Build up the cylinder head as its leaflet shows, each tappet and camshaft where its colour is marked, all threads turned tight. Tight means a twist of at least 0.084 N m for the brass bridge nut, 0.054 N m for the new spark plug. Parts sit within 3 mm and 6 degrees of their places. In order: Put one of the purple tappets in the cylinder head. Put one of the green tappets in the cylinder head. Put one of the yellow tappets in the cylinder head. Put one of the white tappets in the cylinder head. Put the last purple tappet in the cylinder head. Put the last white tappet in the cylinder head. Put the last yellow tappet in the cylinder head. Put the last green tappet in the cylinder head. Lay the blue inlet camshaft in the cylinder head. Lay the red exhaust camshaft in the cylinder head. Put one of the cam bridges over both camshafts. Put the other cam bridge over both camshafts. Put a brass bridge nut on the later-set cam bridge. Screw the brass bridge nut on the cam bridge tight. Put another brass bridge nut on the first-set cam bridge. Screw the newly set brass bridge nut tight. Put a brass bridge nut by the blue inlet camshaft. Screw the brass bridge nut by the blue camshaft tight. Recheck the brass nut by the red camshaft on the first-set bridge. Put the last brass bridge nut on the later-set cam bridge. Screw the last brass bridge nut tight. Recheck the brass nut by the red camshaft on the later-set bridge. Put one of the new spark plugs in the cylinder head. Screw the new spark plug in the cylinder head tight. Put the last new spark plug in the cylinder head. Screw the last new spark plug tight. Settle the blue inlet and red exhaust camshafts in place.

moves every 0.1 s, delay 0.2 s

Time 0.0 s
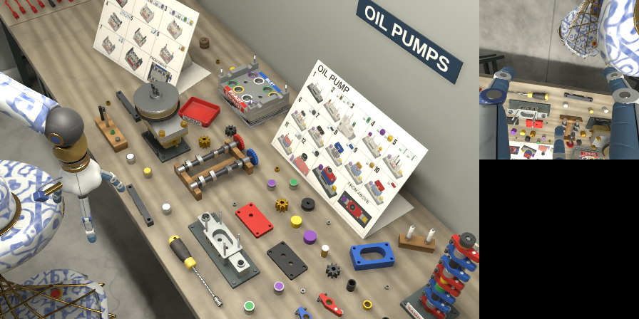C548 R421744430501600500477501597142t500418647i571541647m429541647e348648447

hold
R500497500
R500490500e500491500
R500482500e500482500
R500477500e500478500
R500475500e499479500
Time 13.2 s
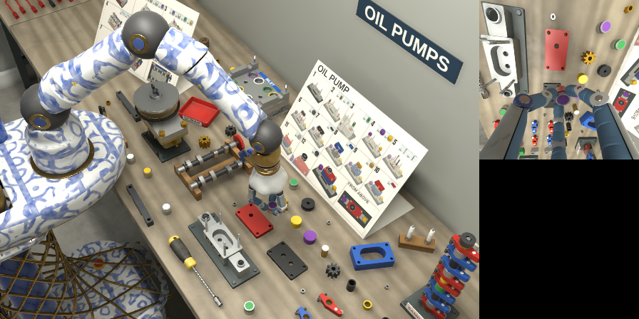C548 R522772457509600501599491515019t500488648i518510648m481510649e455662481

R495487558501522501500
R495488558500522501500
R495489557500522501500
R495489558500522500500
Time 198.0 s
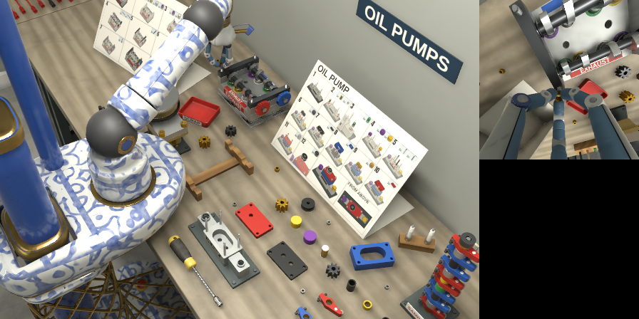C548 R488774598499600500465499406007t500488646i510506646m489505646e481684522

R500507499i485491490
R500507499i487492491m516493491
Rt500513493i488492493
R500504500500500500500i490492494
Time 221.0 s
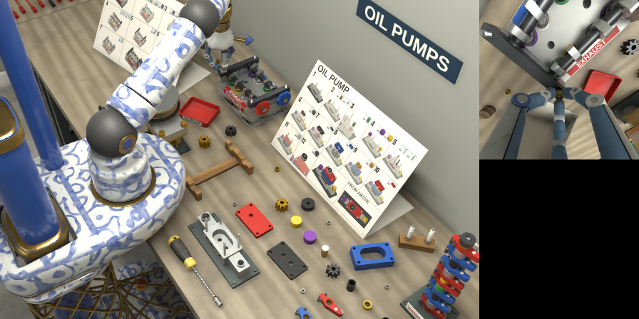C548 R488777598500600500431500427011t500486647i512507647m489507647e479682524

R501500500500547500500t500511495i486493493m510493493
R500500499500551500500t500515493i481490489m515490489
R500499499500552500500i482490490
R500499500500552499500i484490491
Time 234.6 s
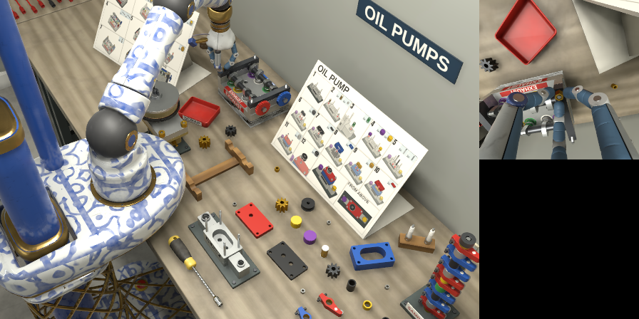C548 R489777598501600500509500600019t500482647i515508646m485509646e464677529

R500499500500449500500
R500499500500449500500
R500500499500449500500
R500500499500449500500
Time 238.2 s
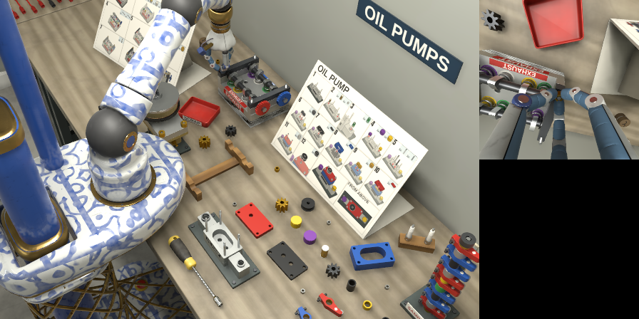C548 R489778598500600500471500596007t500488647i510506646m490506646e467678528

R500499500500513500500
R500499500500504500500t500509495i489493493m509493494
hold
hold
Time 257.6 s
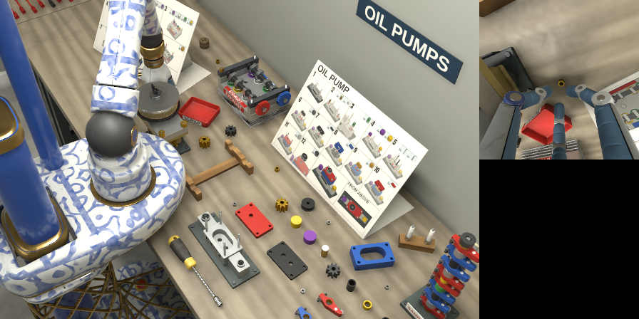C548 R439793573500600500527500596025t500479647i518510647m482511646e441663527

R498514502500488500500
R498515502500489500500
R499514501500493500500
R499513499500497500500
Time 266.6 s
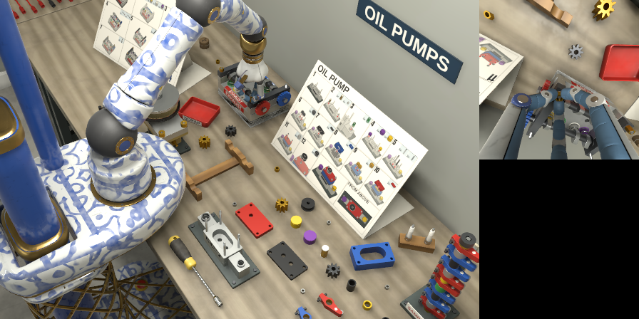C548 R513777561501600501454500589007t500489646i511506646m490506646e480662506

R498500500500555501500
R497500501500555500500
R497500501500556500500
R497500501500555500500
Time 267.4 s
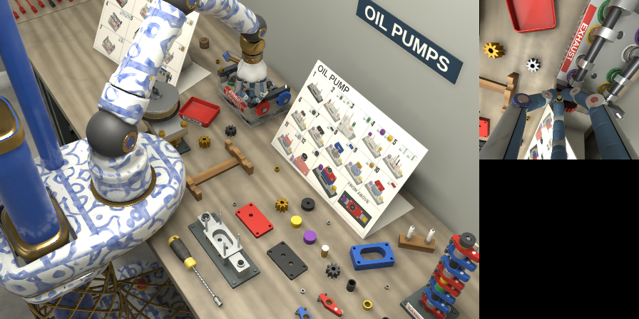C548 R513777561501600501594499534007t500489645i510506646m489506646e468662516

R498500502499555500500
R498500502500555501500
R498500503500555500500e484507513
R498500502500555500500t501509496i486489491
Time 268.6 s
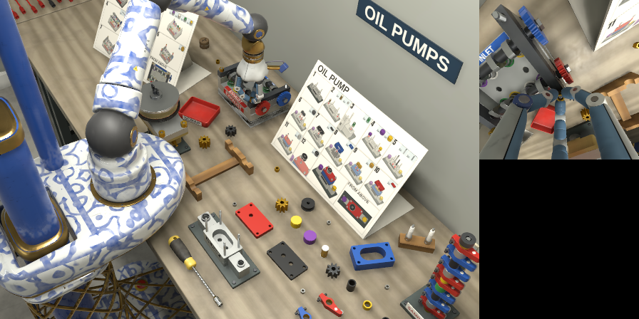C548 R513777561501600500443501418007t500490646i513506646m491507646e451670530

hold
R499500502500500500500
hold
hold
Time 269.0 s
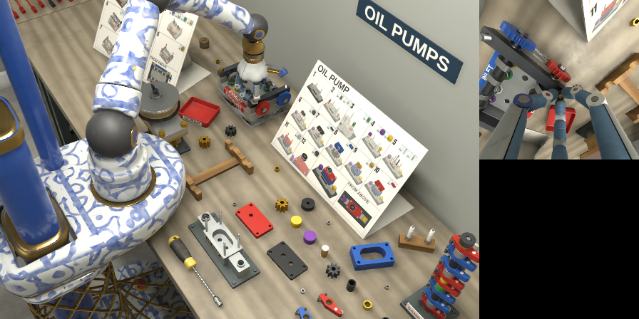C548 R513777561500600500429500429007t500490646i512506646m491507646e450671531

R499501502500498501500t501507496i486494492m510491493
R499500501500496501500t500502499i495498498m503497498
R499499500500489500500t500499500i501500500m499500500
R499499498500480500500t500499500i501500500m499501500
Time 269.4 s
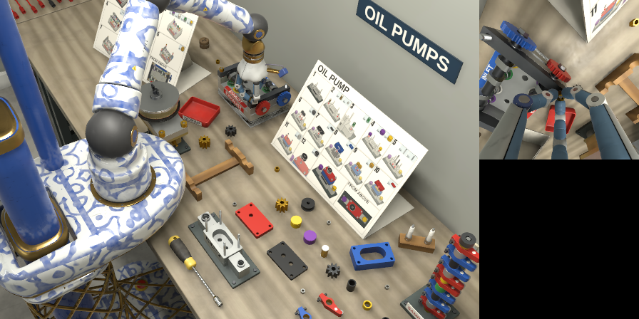C548 R513777561500600500430500429008t500490646i512506646m491507646e450671531

R499500498500464500500t500498500i501500500m499501500
R499500498500451500500t500498500i502501500m498501500
R499500499500446500500t500497500i504502500m497502500e510492491
R500500499500445500500t500497499
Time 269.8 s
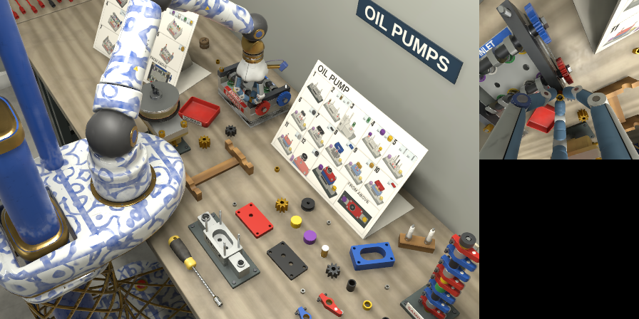C548 R513777561501600500465500406013t500487647i514508647m489508646e452669529

R500499500500445501500t500497499i501501500
R500500500501445501500t500498500m498500500
R500500500501445500500
R500500499500445500500t500499501
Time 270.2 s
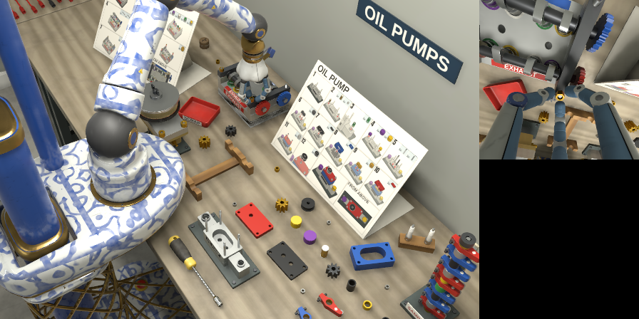C548 R513777561500600500547500412019t500483646i517509647m486510646e457666525

R500499499500445500500m499500500
R501499500501445500500
R501500500500445500500i499500500
R500500500500446500500
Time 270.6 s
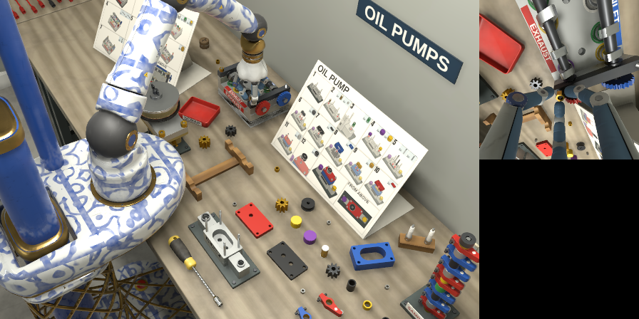C548 R513777561500600500597500477020t500482647i517509647m485509646e463663520

R500500500500445500500
R500500500500445500500
R500500500500446501500
R500500500500446501500
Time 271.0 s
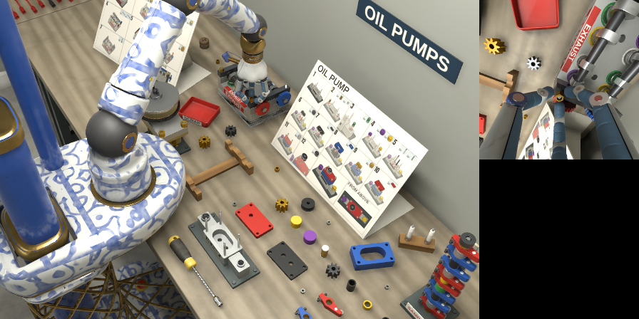C548 R513777561501600500582499558020t500482647i516509647m485509646e469662516

R500500500500445500500
R500500500500445500500
R500500499500445500500
R500500499500446500500
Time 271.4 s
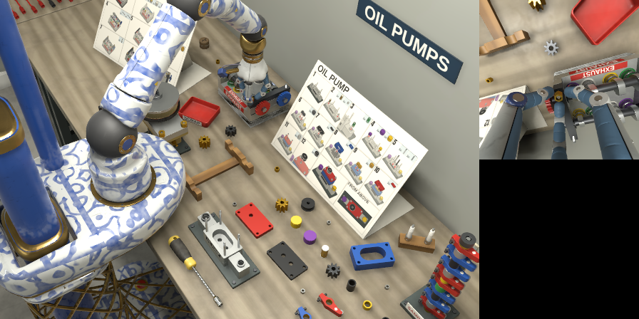C548 R513777561501600500511500599020t500482647i516509647m485509646e475662511

R500500500500446500500
R500499500500446501500
R500499500500445501500e511503492
R500500500500445500500
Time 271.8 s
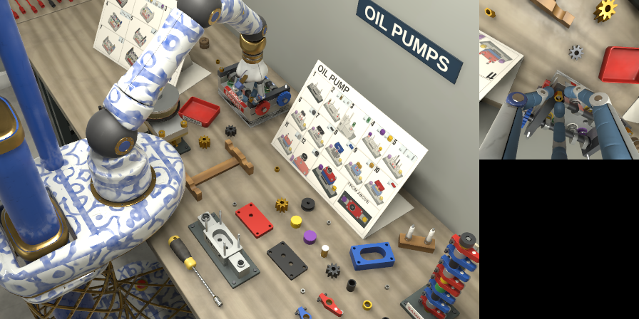C548 R513777561501600500434500575020t500482647i516509647m485509646e481663506

R499501500500445500500
R500500500500445500500
R500500500500445500500
R500500500500447500500
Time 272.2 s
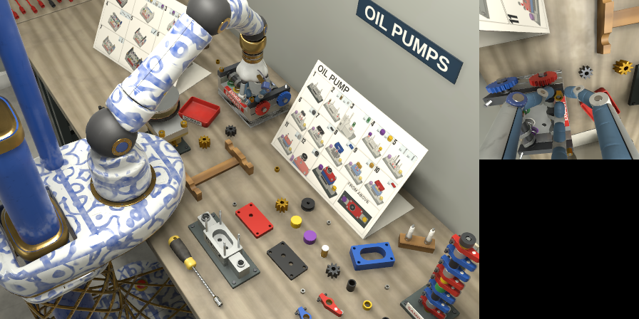C548 R512777561500600500400500500020t500482647i516509647m485509646e486664502

R500500500500457500500
R500500500500470500500
R500500500500481500500
R499500500500490501500
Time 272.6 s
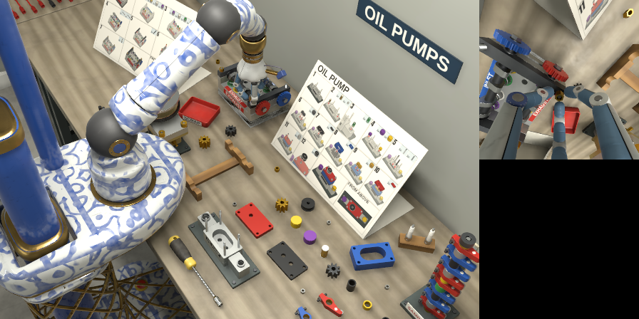C548 R512777561500600500425501434020t500482647i516509647m485509646e491667498

R500500499500496501500
R500500500500499500500
R500499500
hold
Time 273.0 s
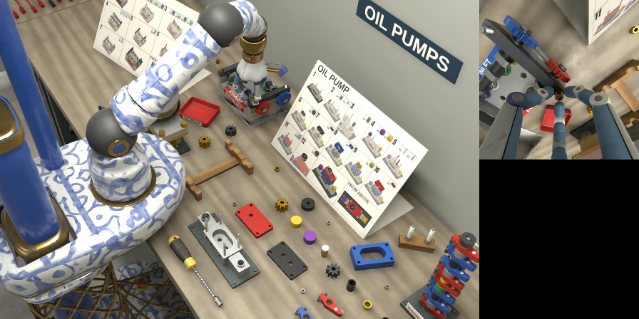C548 R513777561500600500435500424020t500482647i516509647m485509646e493668497

hold
hold
R499500500500498500500t500506500i495497500m503497501
R499500500500497500500
R500500500500496500500t500506500i495497500m504497500
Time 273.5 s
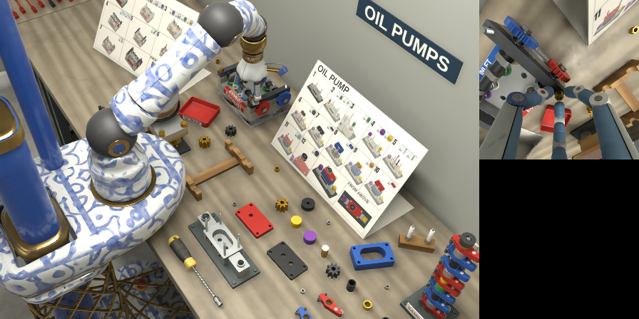C548 R513777561500600500435500424020t500482647i516509647m485509646e493668497

R500500500500496500500t500501499i494497499m505497499
Rt500500499i499499499m506497499
R499500500500503500500
R500500500500513500500t500505498i494497497m503498498
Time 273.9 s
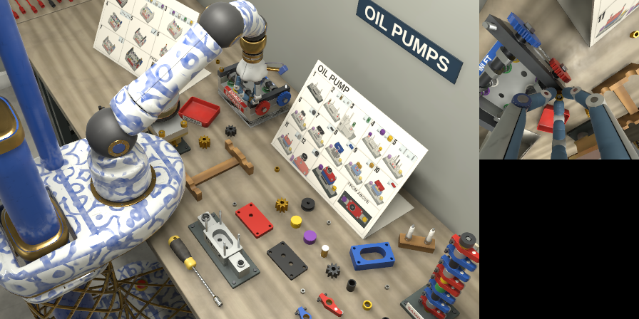C548 R512777561500600500439500420011t500487647i512507648m488506647e493668497

R500500500500524500500t500510496i487493494m508496495
R500499499500538500500t500511495i485492492m510494493
R500499500500549499500t500511495i485492492m511493493
R500499500500553499500t500512494i484492491m513492492
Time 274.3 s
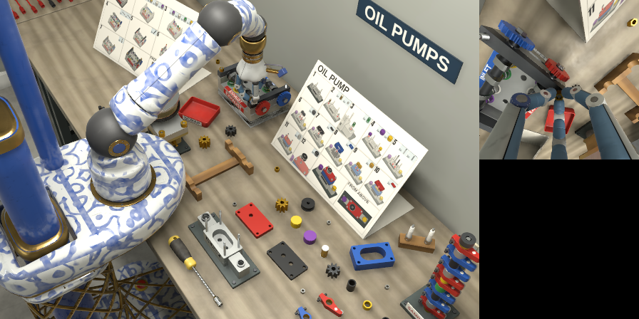C548 R512777561500600500425500434009t500487646i512506647m490506647e492668498

R500499499500554500500t500513494i483491490m514492491
R500499499500555500500t500514493i483490489m515492490
R499499499500554500500
R499499500500554500500
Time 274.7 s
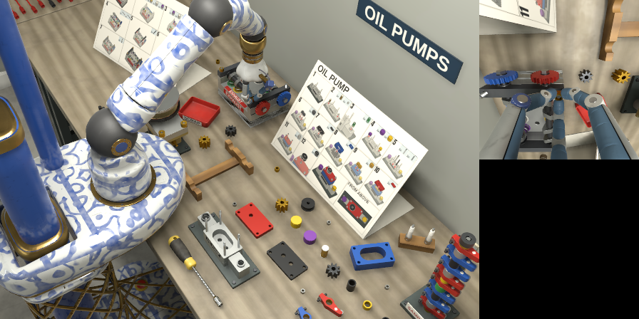C548 R512777561500600500400500506007t500487646i510506647m490505646e486665502

R499499500500555500500
R499499499500554500500
R499499499500554500500
R499499499500554500500
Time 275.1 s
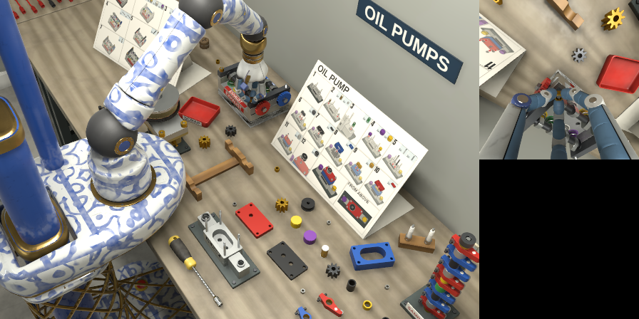C548 R513777561500600501438500579007t500488646i510506647m490505646e481663506

R499499500499554500500
R499499500499553500500
R499499500500554500500m516490490
R499499500500554500500
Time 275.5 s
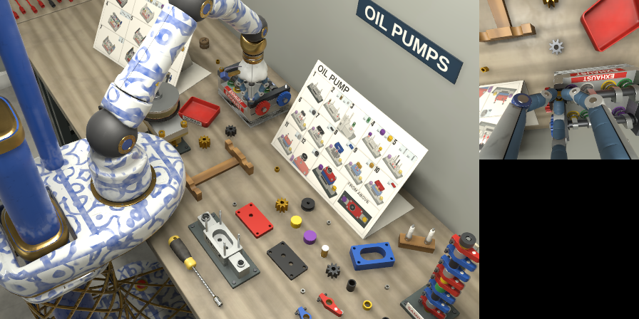C548 R513777561500600500517500599007t500488646i510506647m490506646e475662511

R499499500500554500500
R499499500500554500500
R499499500500554500500
R499499500500554500500
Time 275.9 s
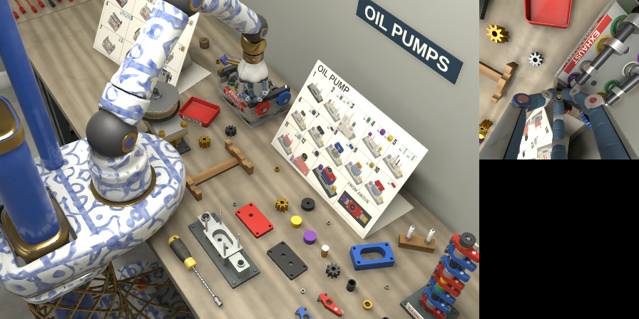C548 R513777561500600500584500554007t500488646i510506647m490505646e470662515

R498499500499554500500
R499499500499554500500
R499499500500554500500
R499499500500554500500e484506512
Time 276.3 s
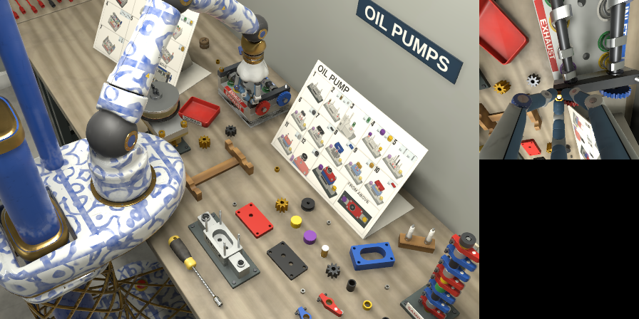C548 R513777561500600500596500474007t500488646i510507647m490505646e464663520

R499499500500554500500
R499499500499554500500
R499499500499554500500
R499499500500554500500
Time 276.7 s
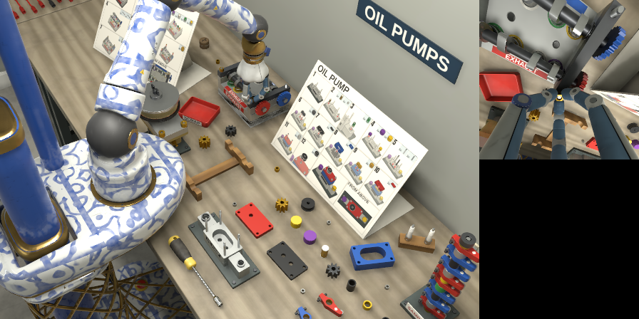C548 R513778561500600501546500411007t500489646i510507647m490506646e458666525

R499499500500554500500
R500499500499554500500
R500499500499552500500
R500499500500541500500
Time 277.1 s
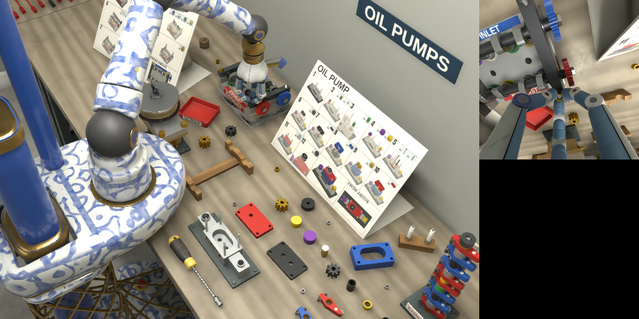C548 R513778561500600501465501406007t500488646i510506647m490506646e452669529

R499499500500527500500
R499499500500513500500
R500499500500504500500t500511495i485490491m514492491
Rt500513493i483489489m515491489
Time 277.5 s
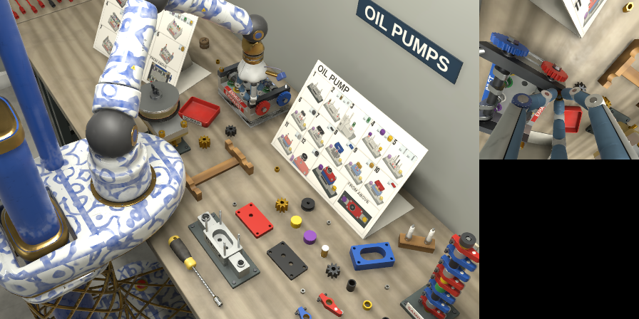C548 R513778561501600500417501445007t500488646i511506647m490505646e448672532

hold
Rt500508496i489493494m510494494
R500499499500499500500t500503499i496498498m503498498
R500499499500497500500t500499500i501500500m499500500
R500499500500490500500t500499500i501501500m499501500
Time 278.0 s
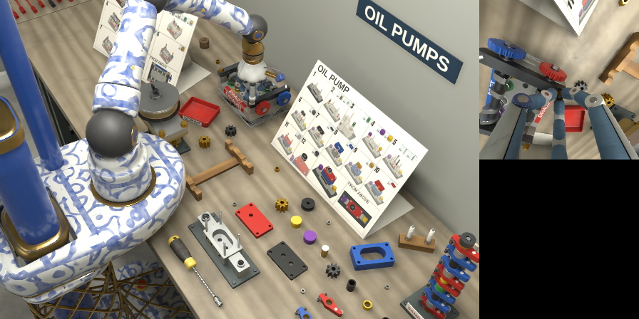C548 R513778561501600500415501448007t500488647i511506647m490506646e448672532

R500499500500480500500t500498500i502501500m499501500
R500498499500465500500t500498500i502501500m499501500
R500498499500452500500t500495499i505502499m496502500
R499499500500446500500i503502499m496502500
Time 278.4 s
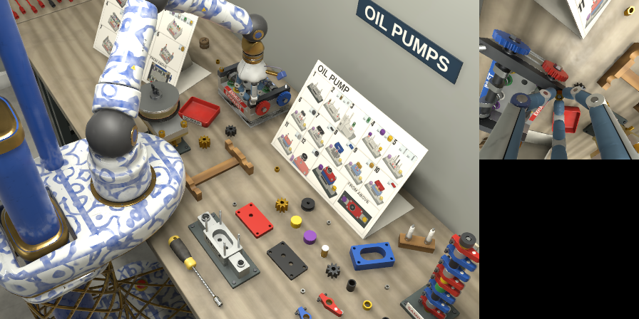C548 R513777561501600500424501435012t500486647i513508648m489506646e449671531

R500499500501445500500t500498500m497502500
R500499500501445500500e510493491
R500499499500446500500
R500500500500446500500
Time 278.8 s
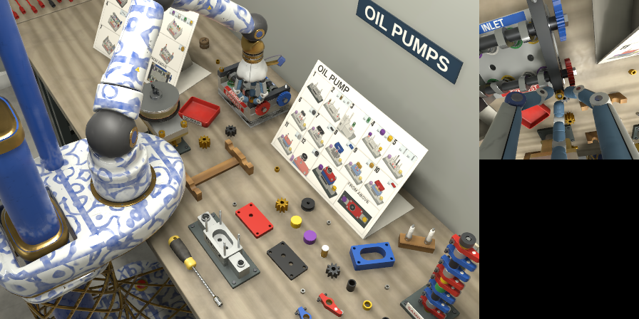C548 R513777561500600500493500400020t500481646i516509647m485508646e454667527

R500500500500445500500
R500500499500445500500
R500499500500446500500
R500499500500446500500
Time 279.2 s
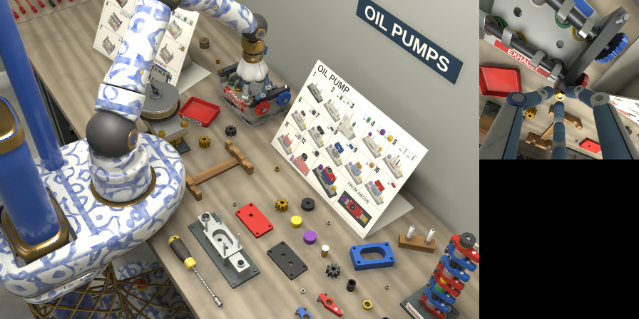C548 R513777561500600500570500428020t500482647i516510647m484509647e459665523

R500500500500446501500
R500500500500446501500
R500499500501445500500
R500499500501445500500
